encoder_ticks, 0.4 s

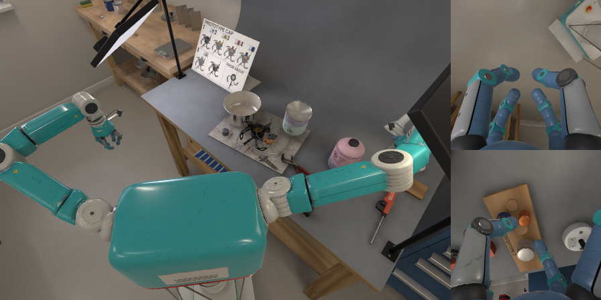R joints 72 115 -94 53 121 -84 64, 222 -811 938, 2 0 -100, -39 -92 0, 31, tips 0 -22 123, 96 0 108, 0 22 123, -95 0 110. L joints 110 85 -89 111 -67 89 -43, 418 330 995, 0 0 -100, 0 -100 0, 25, tips 0 19 123, 19 0 123, 0 -19 123, -19 0 123. Torso joints 341. Base. Camera -258 -107 1737, 61 -3 -79, -11 -99 -5
2868,3358,981,2653,3421,1095,2773,31,0,-22,123,96,0,108,0,22,123,-95,0,110,3295,3011,1032,3314,1287,3065,1564,25,0,19,123,19,0,123,0,-19,123,-19,0,123,341,0,0,2048

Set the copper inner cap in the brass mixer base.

2862,3353,971,2650,3434,1105,2772,31,0,-22,123,96,0,108,0,23,124,-97,0,108,3295,3011,1032,3314,1287,3065,1564,26,0,19,123,20,0,123,0,-20,123,-20,0,123,341,0,0,2048
